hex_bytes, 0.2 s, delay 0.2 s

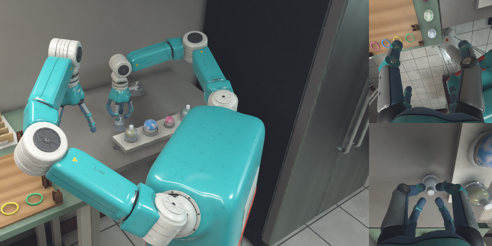R -162 959 1411, 0 100 0, -13 0 -99, 31, tips 0 -22 123, 23 0 123, 0 22 123, -23 0 123. L -254 722 1007, 0 100 0, 33 0 94, 126, tips 0 73 123, 73 0 123, 0 -73 123, -73 0 123. Base. Camera 1023, 5 57 82, 100 -10 0

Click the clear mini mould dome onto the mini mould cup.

7FC7FA80381B8167FCDCD8008208007E18008008007F07FF81F800800800800800800800800000800800800800800800800800800800800800800800800
